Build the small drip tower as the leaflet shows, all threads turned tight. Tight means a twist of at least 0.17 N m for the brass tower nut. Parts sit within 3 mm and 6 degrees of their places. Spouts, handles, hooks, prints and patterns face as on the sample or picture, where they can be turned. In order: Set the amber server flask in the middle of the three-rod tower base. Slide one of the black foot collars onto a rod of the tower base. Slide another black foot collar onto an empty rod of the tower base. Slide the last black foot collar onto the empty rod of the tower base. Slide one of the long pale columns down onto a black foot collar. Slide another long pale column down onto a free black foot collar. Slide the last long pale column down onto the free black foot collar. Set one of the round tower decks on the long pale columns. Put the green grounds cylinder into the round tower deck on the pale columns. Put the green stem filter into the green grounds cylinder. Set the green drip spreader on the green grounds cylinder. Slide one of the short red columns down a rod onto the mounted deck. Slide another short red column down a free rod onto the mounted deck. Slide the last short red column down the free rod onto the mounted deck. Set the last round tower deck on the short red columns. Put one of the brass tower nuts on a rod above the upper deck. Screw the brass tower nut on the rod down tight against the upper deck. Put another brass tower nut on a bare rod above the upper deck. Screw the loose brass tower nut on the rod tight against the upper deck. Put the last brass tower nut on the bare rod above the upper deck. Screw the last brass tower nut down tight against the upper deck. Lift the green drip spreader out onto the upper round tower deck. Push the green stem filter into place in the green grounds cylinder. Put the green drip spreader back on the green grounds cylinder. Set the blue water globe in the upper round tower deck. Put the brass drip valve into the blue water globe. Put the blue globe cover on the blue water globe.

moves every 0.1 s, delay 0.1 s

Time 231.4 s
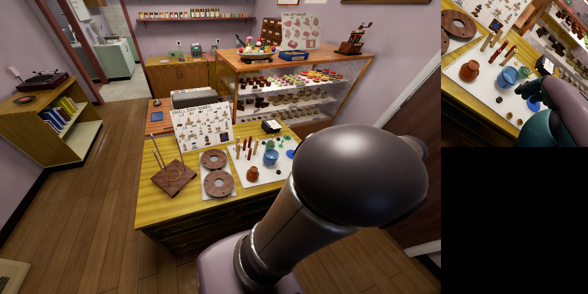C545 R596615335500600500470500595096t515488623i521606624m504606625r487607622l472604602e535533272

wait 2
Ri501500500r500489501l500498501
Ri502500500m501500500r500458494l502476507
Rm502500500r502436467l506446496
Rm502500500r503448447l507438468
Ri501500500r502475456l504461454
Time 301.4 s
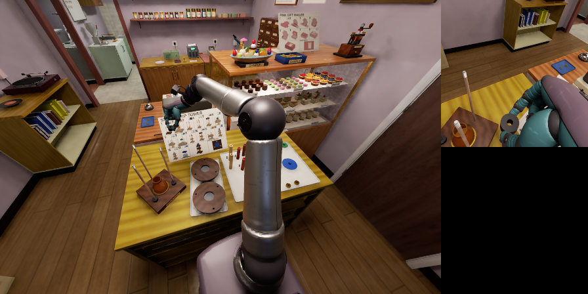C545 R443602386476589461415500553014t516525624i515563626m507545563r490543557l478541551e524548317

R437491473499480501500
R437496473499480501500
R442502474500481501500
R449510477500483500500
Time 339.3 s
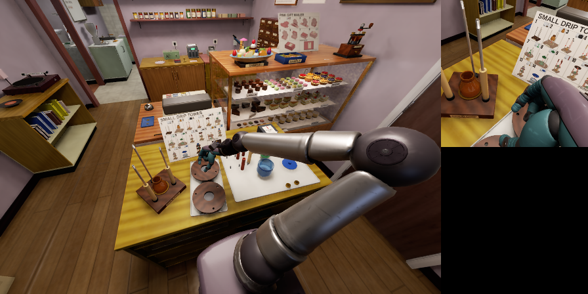C545 R485634356460587473443499582022t515521624i515573625m506544574r490540566l479539560e574548289

R560499534502510496500
R560500535502511497500
R559501536501512497500
R559502536501513497500
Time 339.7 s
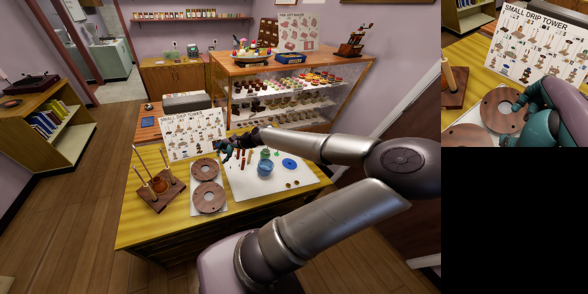C545 R506633368461590479453500588022t515521624i515573625m506544574r490540566l479539560e578549285

R559504537501515497500
R558505537501516498500
R557507538501517498500
R556510538500518499500
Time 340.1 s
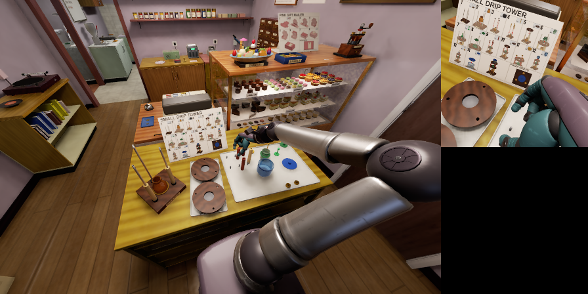C545 R528635382460591488471500596022t515521624i515573625m506544574r490540566l479539560e581552286

R555512539500520500500
R552517538500522501500
R548521537500523502500
R539526532500522503500
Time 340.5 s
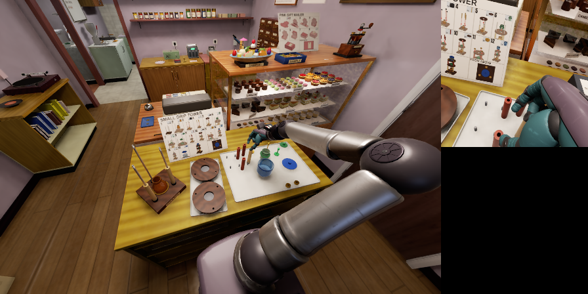C545 R546639396458590497493500600022t515521624i515573625m506544574r490540566l479539560e582555292

R529529527501520503500
R518529520501517503500
R508524513501514502500
R502517507500510502500
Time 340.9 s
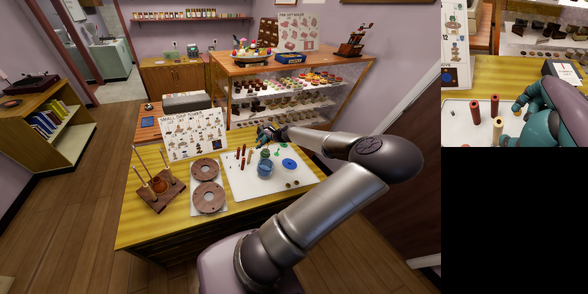C545 R556648405455589506514500599022t515521624i515573625m506544574r490540566l479539560e583558298

hold
hold
hold
hold
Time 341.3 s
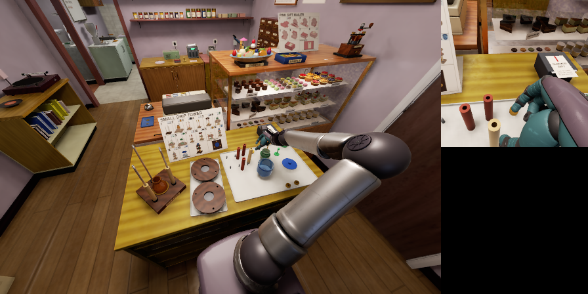C545 R557652407454588510523501597022t515521624i515573625m506544574r490540566l479539560e583559301

hold
hold
R498499499
R497500498
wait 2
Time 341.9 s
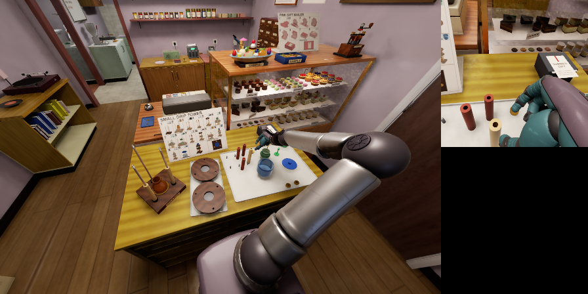C545 R556653407454588510522501597022t515521624i515573625m506544574r490540566l479539560e582559301

R499499499
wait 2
R498503499
R495508500
R491515501
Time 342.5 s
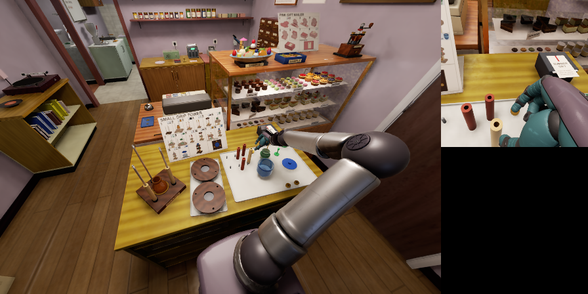C545 R555653407454588510522501597022t515521624i515573625m506544574r490540566l479539560e582559301

R489519501501500499500
R489521501
R490519501
R492515501500500500500
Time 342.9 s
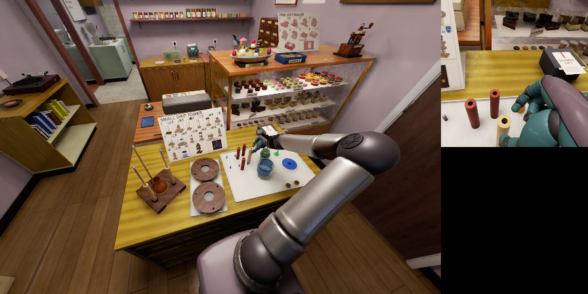C545 R552660408454588511522500597022t515521624i515573625m506544574r490540566l479539560e583561305

R493510500
R496505500
hold
hold
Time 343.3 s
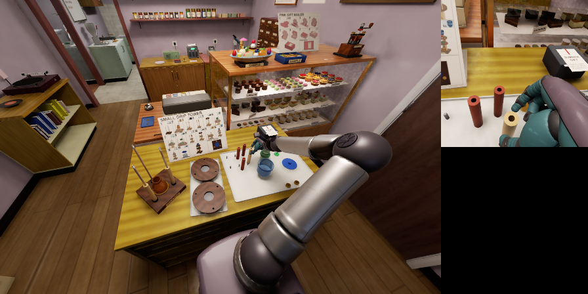C545 R550663408454588510522500597022t515521624i515573625m506544574r490540566l479539560e583564308

Rt500505500i500496500
hold
Rt500505500i500496500
Rt500505500i500496500
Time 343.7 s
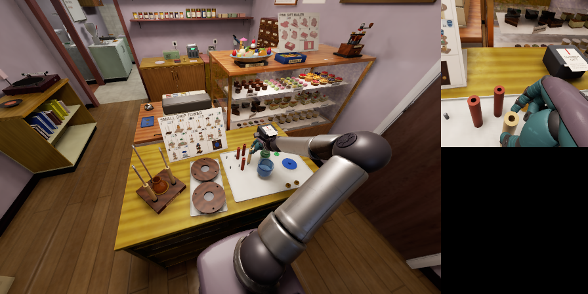C545 R550663408454588510522500597017t515525624i515570625m506544574r490540566l479539560e583564308

Rt500504500i500496500
Rt500504500i500496500
Rt500504500i500495500
Rt500504500i500495500
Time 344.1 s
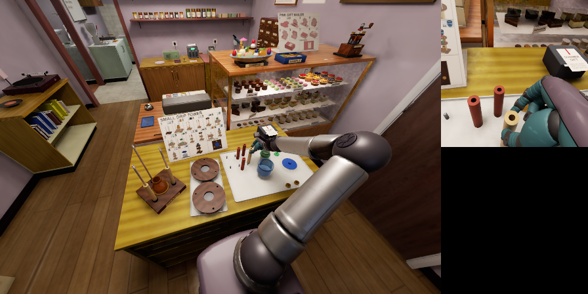C545 R550663408454588510522500597009t515530624i515565625m506544574r490540566l479539560e583564308

Rt500502500i500498500
Rt501506498i501495498l500500499
Rt501512496i502489496m500500497r500500497l500500498
Rt502517494i503484494l501500497
R500498498t501516495m500500497r500500497
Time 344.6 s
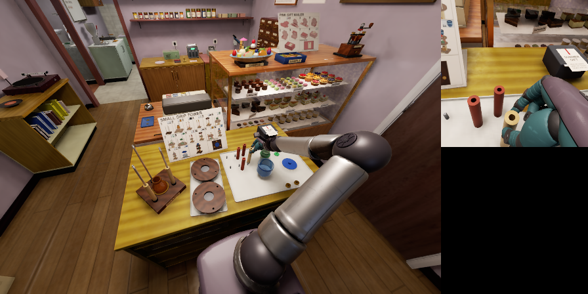C545 R550663408454588510522500597006t515532624i516563625m506544572r491540564l479539558e583564308

R500494498m500500497r500500497l501501497
R499488498m500500497
R498478499m500500497r500500497l500500498
R496469499500499499500t502516495m500500497r499500497l500500498
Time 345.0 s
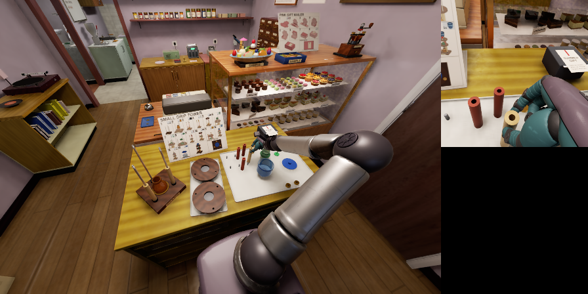C545 R550661408454588510522500597006t515532624i516563625m507544569r491540561l479540555e583563307

R491460499500498497500
R484454499499497496500m500500497r500501497l500501498
R473451499499497494500
R463450499499496494500m500500497l500501498
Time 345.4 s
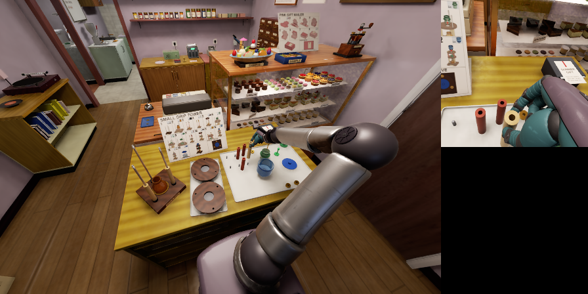C545 R547648408457590509520500598006t515532624i516563625m507544565r490540558l479540553e576555304

R454452498499496494500
R449455497499496494500m500501498r499501499l500501499
R445458495499496495500
R443461494499496495500
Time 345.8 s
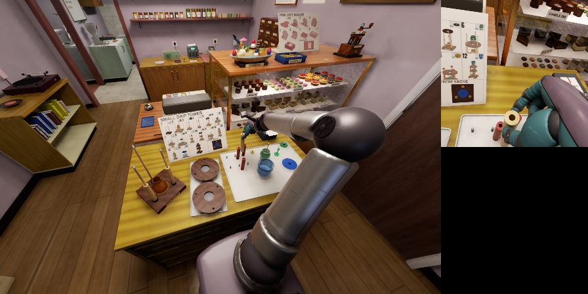C545 R532633408463593506516500599007t515532624i516563625m507544563r490541556l478541551e559544300

R443463492500496496500t503516495r500502499
R443464491500496497500
R443464490500496498500
R442464490500496498500
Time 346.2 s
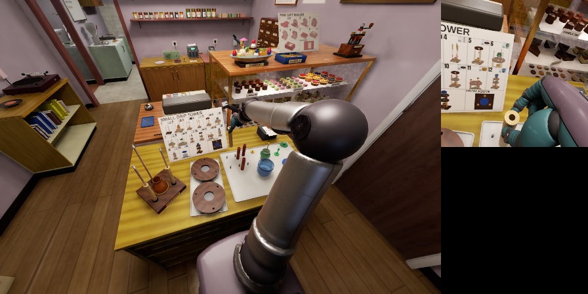C545 R511619405467594504511500599007t516532624i516563625m507545562r490543556l478541551e543538295

R442465489
R443466487500497499500
R443465486500497500500
R444465485500497500500e489498495
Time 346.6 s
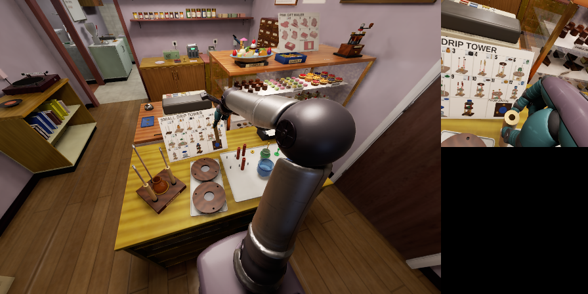C545 R494609402469595502508500600007t516532624i516563625m507545562r490543556l478541551e537536292

R444465484500497501500
R444466483500497501500
R444467482500497502500
R444467481500497502500
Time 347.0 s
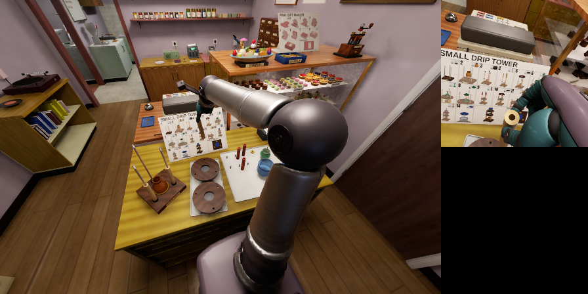C545 R474597397468595501504500600007t516532624i516563625m507545562r490543556l478541551e533536290

R445468480500497503500
R445468479500497503500
R445470478500497503500
R444471477500497503500
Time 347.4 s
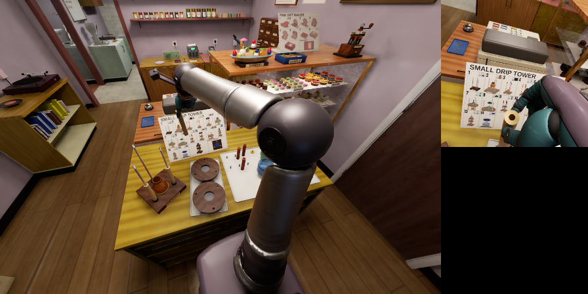C545 R455587390466594500501500600007t516532624i516563625m507545562r490543556l478541551e529536291

R444473476500497504500
R444474476500497504500
R444476475500497505500
R443480474500497505500
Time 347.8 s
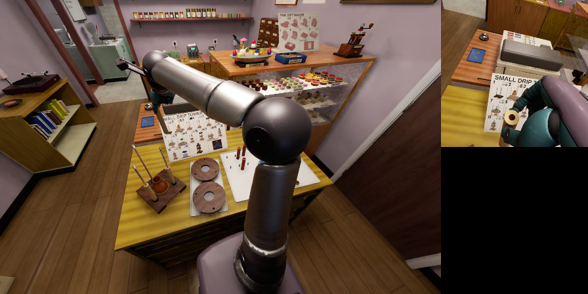C545 R435578383462592499497500600007t516532624i516563625m507545562r490543556l478541551e524537294

R443485473500497505500
R445492473500497505500
R452501475500498505500e480507511
R460509479500498505500
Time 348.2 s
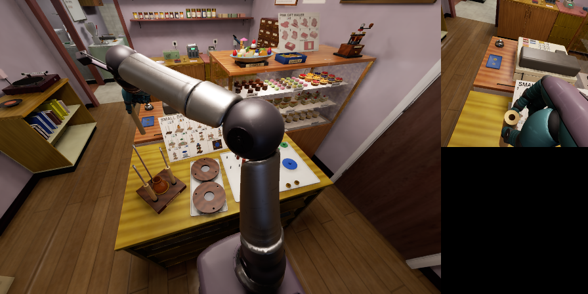C545 R414573373457590498494500600007t516532624i516563625m507545562r490543556l478541551e515540298

R472515484499498504500
R482518489
R491517494
R497514497500500501500
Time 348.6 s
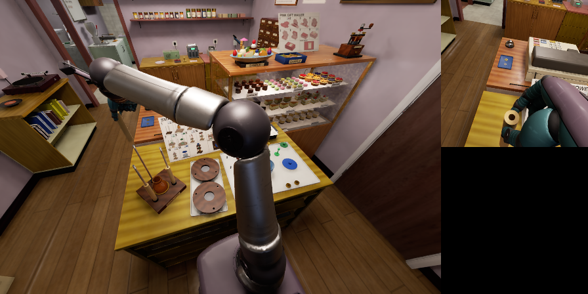C545 R406578369454589496492500600007t516532624i516563625m507545562r490543556l478541551e512541300

hold
R502503499
hold
hold
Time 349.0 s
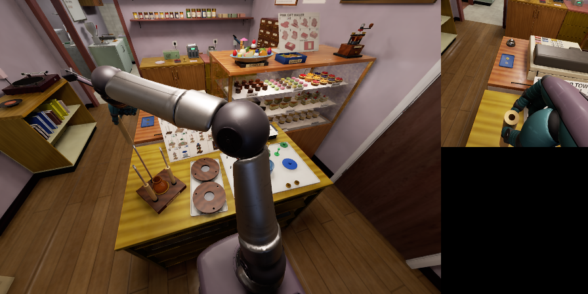C545 R405581369453588496492500600007t516532624i516563625m507545562r490543556l478541551e512541300

hold
hold
R503499499
R504499500
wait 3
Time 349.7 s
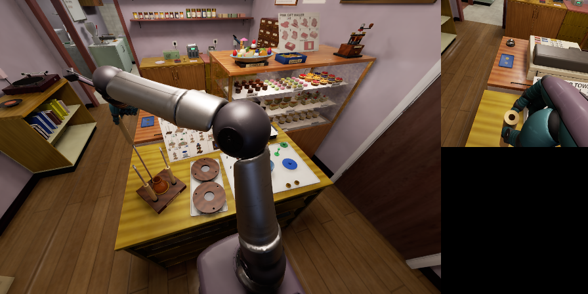C545 R405581369453588496492500600007t516532624i516563625m507545562r490543556l478541551e512541300

R501500499
R502502498
R502505498500500499500
R502507498
R502510499
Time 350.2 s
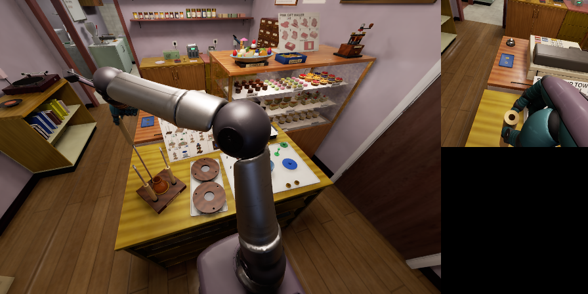C545 R406582369454589496492500600007t516532624i516563625m507545562r490543556l478541551e512541300

R501514499
R502521499
R502528499
R502537499
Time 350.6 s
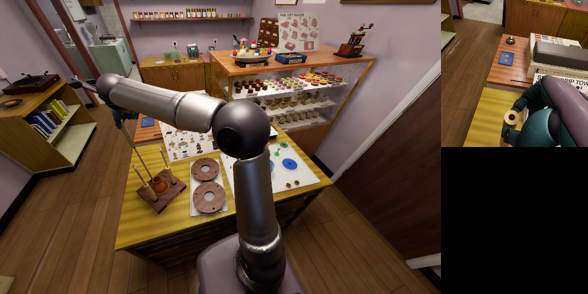C545 R405587368454589496492500600007t516532624i516563625m507545562r490543556l478541551e512541300

R502544499
R501550499
R501552499
R501553499
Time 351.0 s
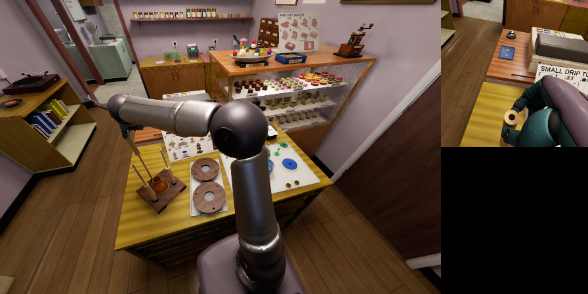C545 R405603369454589496492500600007t516532624i516563625m507545562r490543556l478541551e510542301

R502554499
R502554499e486508510
R502553499
R502553499
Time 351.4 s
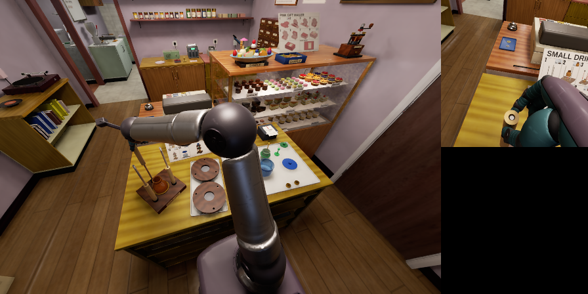C545 R405620369454589496492500600007t516532624i516563625m507545562r490543556l478541551e506543302

R502553499
R501552499
R502550499
R502544499
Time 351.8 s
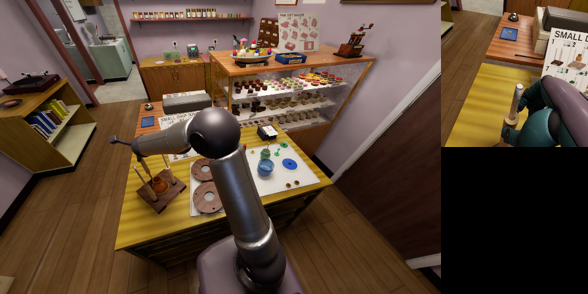C545 R406638368454589496492501600007t516532624i516563625m507545562r490543556l478541551e499547304

R502536499
R501525499
R501515499t502512496i501489497
R501507499t500504499i500496499
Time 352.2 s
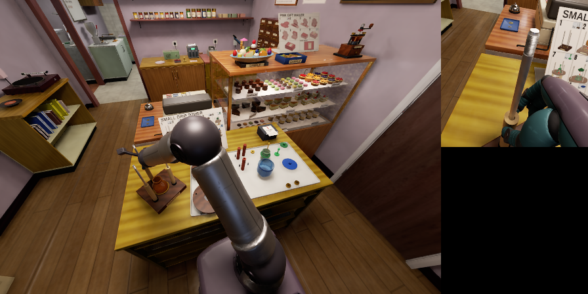C545 R406652368454589496492501600007t516532624i516563625m507545562r490543556l478541551e490551303

Rt500499500i500501500
Rt500497500i501503500
Rt500495500i501505500
Rt500492500i500506500m500499505r500498504l500500503
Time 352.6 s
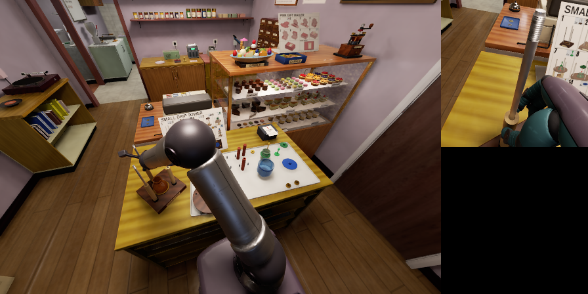C545 R406654368454589496492500600010t516530624i516565625m507545562r490543556l478541551e489552303

Rt500494500i499504500m500499506l500499503
Rm500501507r500498507l501498506
Rt499499500m500500506r500500504
Rm500500505r500500503l500500503
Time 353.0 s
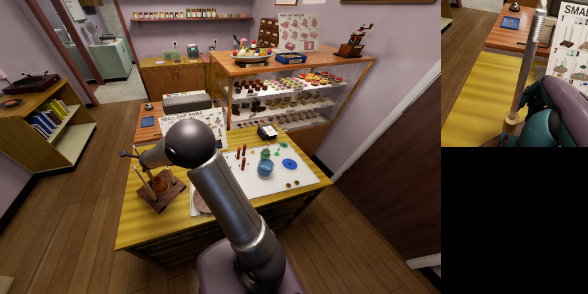C545 R406654368454589496492500600019t516523624i516570625m507544568r490541560l478540555e489552303

Rm500499504r500500502l500500502
Rr500500502l500500502
Rr500500502
Rr500500502
hold
R503496500r500499501
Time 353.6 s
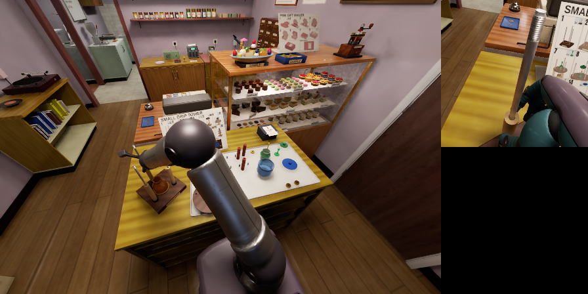C545 R406654368454589496492500600019t515523624i516570625m507544574r490541566l478540559e489552303

R505492500500500499500
R507485501
R509477502500501497500
R510468503501503494500
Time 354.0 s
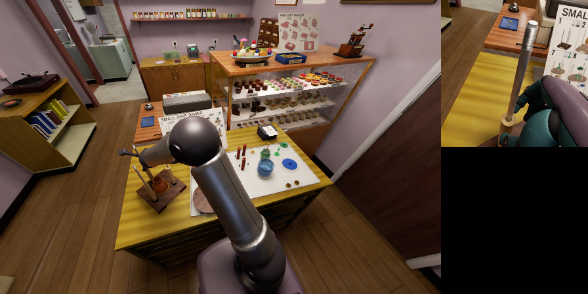C545 R407651369455589496492501600019t515523624i516570625m507544574r490540566l478540559e491551303

R511459504501505491500
R511454504501506488500e520491501
R511452505501506487500
R510457504500505488500
